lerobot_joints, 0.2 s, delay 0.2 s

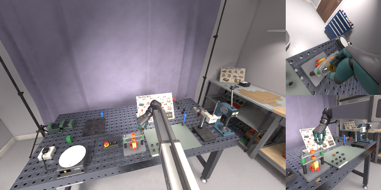R joints 2 93 228 37 -101 -112, 725 84 1045, 12 5 -99, -37 93 0, 23, tips 15 27 122, 23 64 123, 6 65 123, -8 29 64, -17 31 56. Torso joints 712. Base. Camera 45 160 1720, 88 -11 -47, -12 -99 0
{"j1.pos": 2.0, "j2.pos": 92.7, "j3.pos": 228.3, "j4.pos": 37.2, "j5.pos": -100.9, "j6.pos": -111.8, "grip.pos": 24, "thumb_x.pos": 14.9, "thumb_y.pos": 26.6, "thumb_z.pos": 121.8, "index_x.pos": 23.4, "index_y.pos": 64.0, "index_z.pos": 123.1, "middle_x.pos": 5.8, "middle_y.pos": 64.7, "middle_z.pos": 122.7, "ring_x.pos": -7.6, "ring_y.pos": 28.9, "ring_z.pos": 63.9, "little_x.pos": -17.1, "little_y.pos": 31.3, "little_z.pos": 56.2, "t1.pos": 711.9, "forward.pos": 0.0, "left.pos": 0.0, "turn_left.pos": 0.0}

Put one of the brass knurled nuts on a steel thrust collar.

{"j1.pos": 1.9, "j2.pos": 92.2, "j3.pos": 231.7, "j4.pos": 36.8, "j5.pos": -100.9, "j6.pos": -111.7, "grip.pos": 8, "thumb_x.pos": 16.4, "thumb_y.pos": 43.8, "thumb_z.pos": 116.5, "index_x.pos": 22.0, "index_y.pos": 54.5, "index_z.pos": 120.8, "middle_x.pos": 5.6, "middle_y.pos": 57.2, "middle_z.pos": 119.8, "ring_x.pos": -7.7, "ring_y.pos": 29.1, "ring_z.pos": 63.1, "little_x.pos": -16.6, "little_y.pos": 31.3, "little_z.pos": 56.6, "t1.pos": 711.9, "forward.pos": 0.0, "left.pos": 0.0, "turn_left.pos": 0.0}
